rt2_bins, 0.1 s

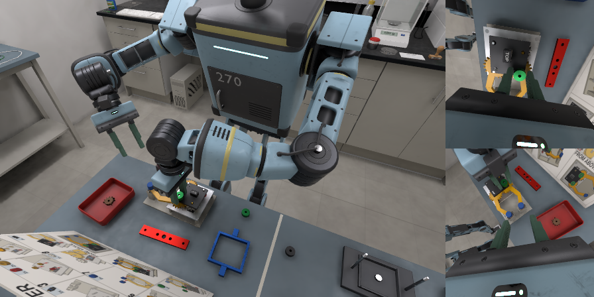R 458 -176 157, 21 57 -79, 94 -34 0, 42. L 479 -9 71, 0 0 -100, 100 -1 0, 28. Base. Camera 750 276 618, -63 -34 -70, -48 88 1

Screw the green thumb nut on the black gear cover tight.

0 128 128 128 128 128 128 157 128 128 128 128 128 128 255 128 128 128
